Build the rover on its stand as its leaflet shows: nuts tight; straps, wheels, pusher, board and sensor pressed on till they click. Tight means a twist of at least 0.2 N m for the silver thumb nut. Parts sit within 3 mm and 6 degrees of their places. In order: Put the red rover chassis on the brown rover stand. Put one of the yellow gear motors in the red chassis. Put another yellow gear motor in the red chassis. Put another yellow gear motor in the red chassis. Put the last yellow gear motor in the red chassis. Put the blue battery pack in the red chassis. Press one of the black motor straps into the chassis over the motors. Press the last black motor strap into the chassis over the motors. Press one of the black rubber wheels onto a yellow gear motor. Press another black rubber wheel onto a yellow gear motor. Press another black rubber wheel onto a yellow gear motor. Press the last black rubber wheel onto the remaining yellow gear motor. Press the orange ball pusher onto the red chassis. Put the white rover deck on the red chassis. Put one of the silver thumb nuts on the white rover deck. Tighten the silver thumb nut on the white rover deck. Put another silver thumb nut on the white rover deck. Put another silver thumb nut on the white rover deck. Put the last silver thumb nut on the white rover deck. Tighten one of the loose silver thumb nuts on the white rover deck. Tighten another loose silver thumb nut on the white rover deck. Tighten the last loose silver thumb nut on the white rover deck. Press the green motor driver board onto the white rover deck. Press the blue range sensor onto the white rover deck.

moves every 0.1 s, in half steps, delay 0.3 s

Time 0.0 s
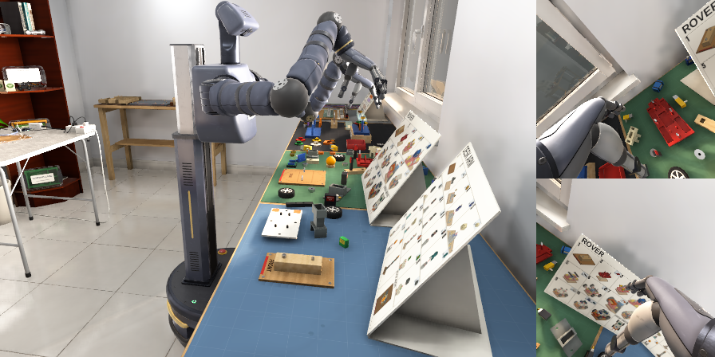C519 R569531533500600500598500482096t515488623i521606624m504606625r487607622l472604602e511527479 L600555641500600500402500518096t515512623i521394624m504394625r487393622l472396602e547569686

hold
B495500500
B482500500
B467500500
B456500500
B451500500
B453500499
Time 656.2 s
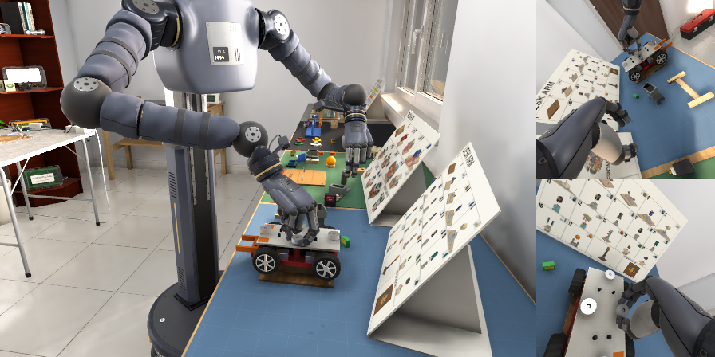C519 R513590419501600500571500430017t514532623i524563625m506563625r490543556l478542551e416526427 L556580498500600500507500600037t514480625i523427625m507427625r490460566l479461559e556539601

R503500499499600502500
R503500499501600503500e589528543
R503500499501600503500
R502500501501598503500
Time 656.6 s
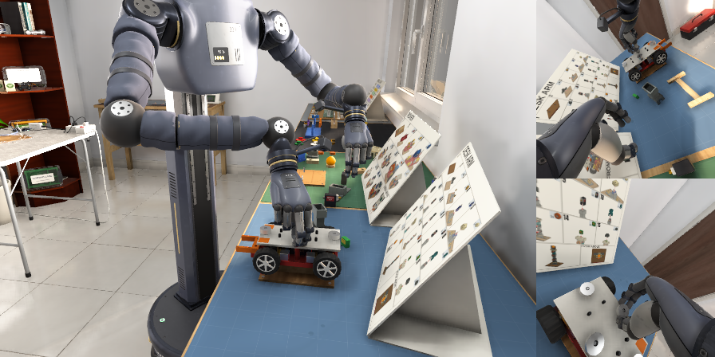C519 R513590419501600500513500401017t514531623i524563625m506563625r490543556l478542551e427534433 L556580498500600500507500600037t514480625i523427625m507427625r490460566l479461559e556540601

R502500501501566503500t504518495
R501500503501526503500
hold
hold
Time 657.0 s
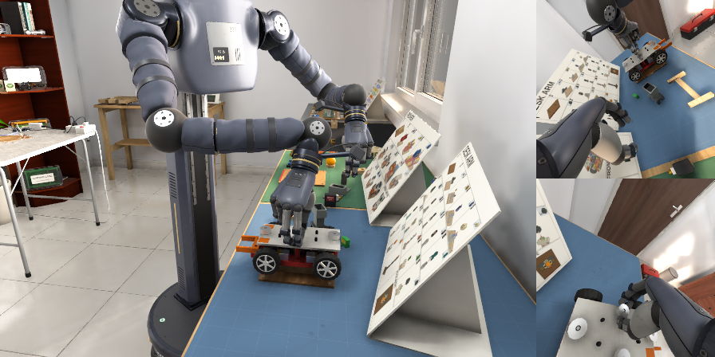C519 R514590419500600500445500416017t514532623i524563625m506563625r490543556l478542551e445540442 L556580498500600500507500600037t514480625i523427625m507427625r490460566l479461559e556539601

R500500500t503516495
R500500500500500500500t503515495i498492498m500493497
Rt503514495
hold
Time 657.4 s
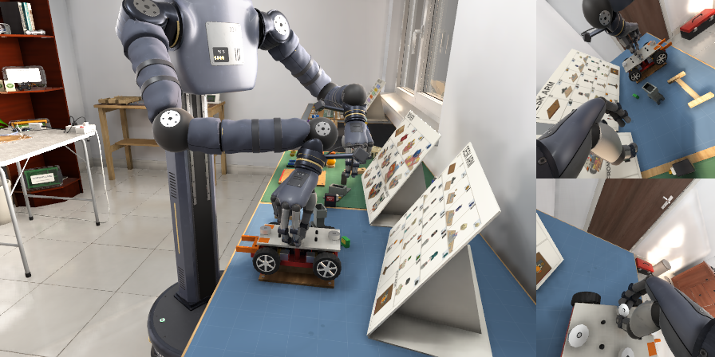C519 R514590419500600500441500419017t515532624i524563625m506563625r490543556l478542551e449540444 L556580498500600500507500600037t514480625i523427625m507427625r490460566l479461559e556539601

hold
Rt501507498i499496499m500497499
R500500500500498500500t500501500i500501500m500500501
R500498500500490500500t500499500i500502500m500502500
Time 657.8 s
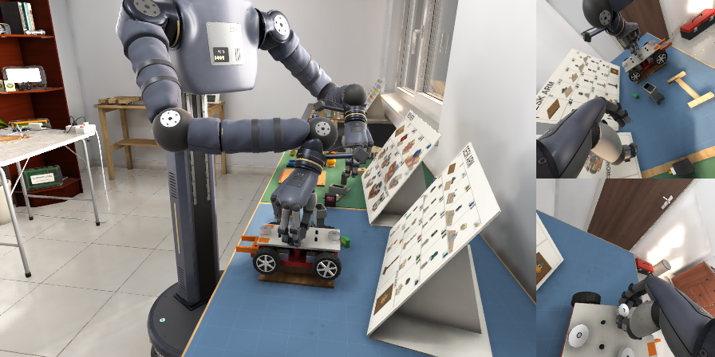C519 R514590419500600500441500419017t515531624i524563625m506563625r490543556l478542551e448540444 L556580498500600500507500600037t514480625i523427625m507427625r490460566l479461559e556539601

R500496500500478500500t500498500i500503500m500503500
R500496500500448500500t500496500i500503500m500504499e455490470
R498498499500416500500t500492500i500507500m500507500r500499502l500499501
R496500500500402500500m500506500r500497503l500500503
R496500502502398501500r500498506l500499503e411468455
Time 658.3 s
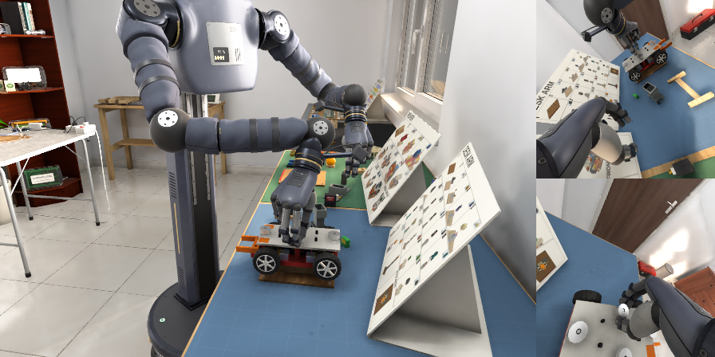C519 R514590419500600500448500415021t515530624i524566625m506566626r490543556l478542551e446540443 L556580498500600500507500600037t514480625i523427625m507427625r490460566l479461559e556539601

R497500501503398499500t500498500r500499504l501498506
R498500499501398498500
R498500499501398498500r500500502l500500503e429448463
R498498499501400498500r500500502l500500502
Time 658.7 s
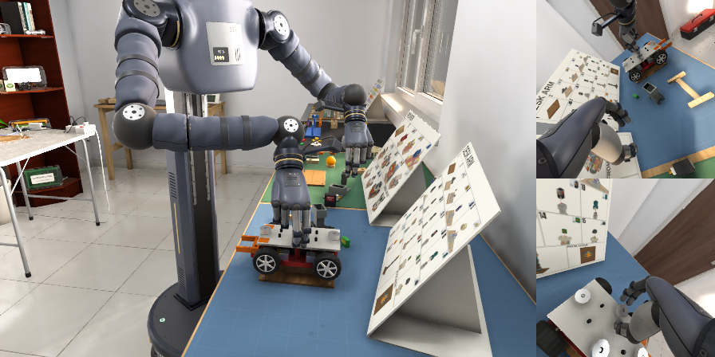C519 R513590419499600499514500401035t515522624i524572625m506573625r490540559l478541554e430535434 L556580498500600500507500600037t514480625i523427625m507427625r490460566l479461559e556539601

R498498499501408498500r500500502
R498500499503416499500r500500502e487440471
R502498497503424499500r500500502
R501496494501436498500r500500502
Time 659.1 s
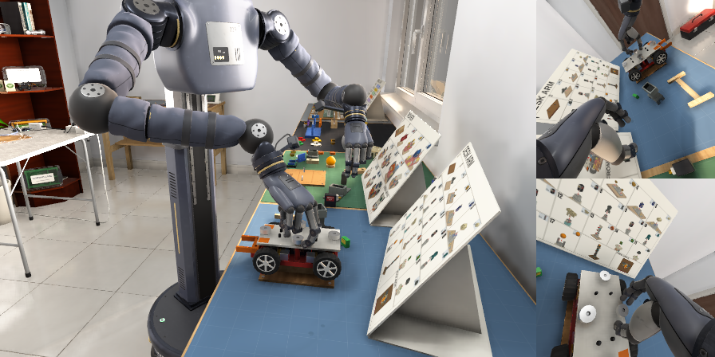C519 R513590420499600499584500446036t515521624i524573625m506573625r490540563l478540559e413522425 L556580498500600500507500600037t514480625i523427625m507427625r490460566l479461559e556539601

R500498496501442498500
R500498496501444498500
R502498497501442498500
R503500499500438500500
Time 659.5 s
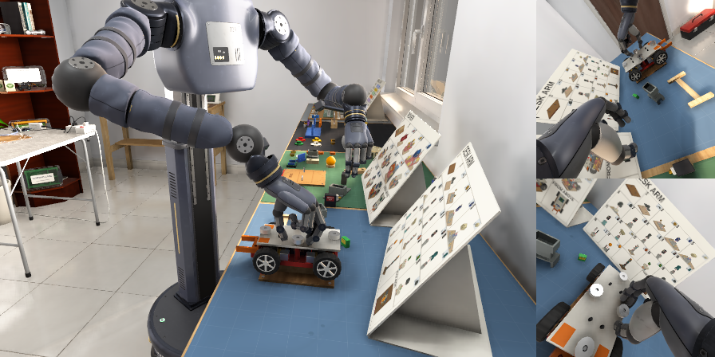C519 R513590419499600500600501492036t515521624i524573625m506573625r490540565l478539559e414513421 L556580498500600500507500600037t514480625i523427625m507427625r490460566l479461559e556539601

R502500501500436500500e531536514
R502498501500424500500
R498502499500410500500
R504500498500400500500
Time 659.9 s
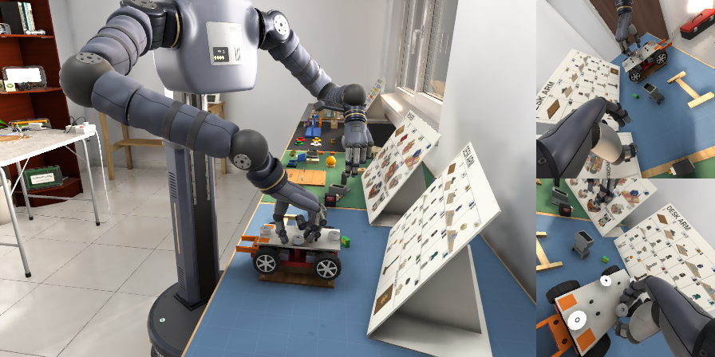C519 R513590419500600499591501541037t515521624i524573625m506573625r490540566l478539559e421515421 L556580498500600500507500600037t514480625i523427625m507427625r490460566l479461559e556539601

R503500499500398500500
R503498499500398500500
R502500501499398502500
R502498501498418503500e611476545
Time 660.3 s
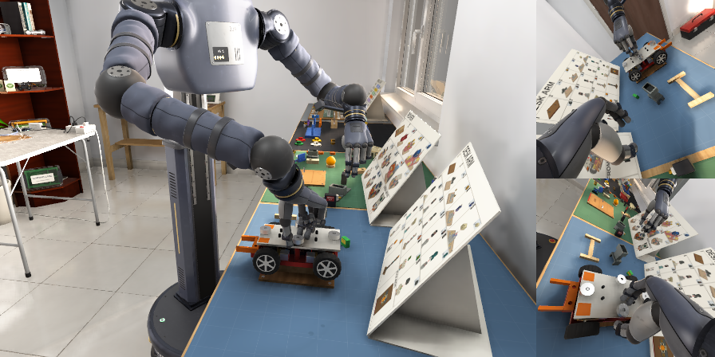C519 R513590418501600500545500589037t515521624i524573625m506573625r490540566l478539559e440518426 L556580498500600500507500600037t514480625i523427625m507427625r490460566l479461559e556539601

R501500498498450503500
R500502496497476501500
hold
R499500497499498502500
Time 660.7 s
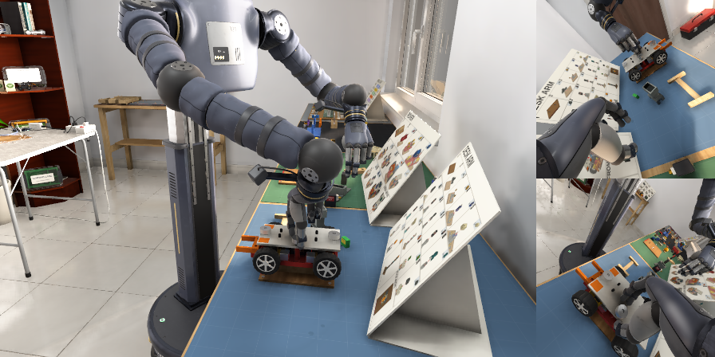C519 R514590419501600501486499599037t515521624i524573625m506573625r490540566l478539559e459515432 L556580498500600500507500600037t514480625i523427625m507427625r490460566l479461559e556539601

hold
hold
hold
hold
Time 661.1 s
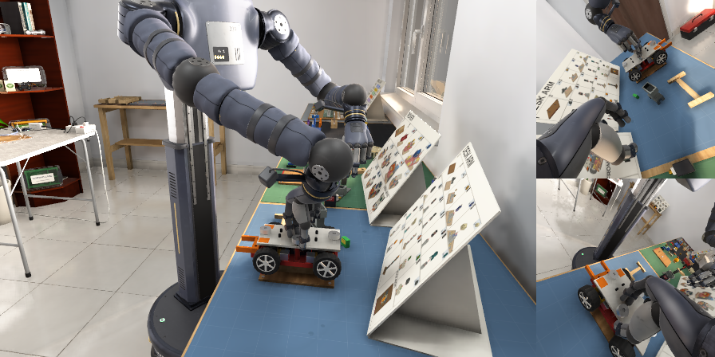C519 R514590418500600501475499597037t515521624i524573625m506573625r490540566l478539559e464514436 L556580498500600500507500600037t514480625i523427625m507427625r490460566l479461559e556539601

hold
hold
hold
Rt500507501i500491500m500491500
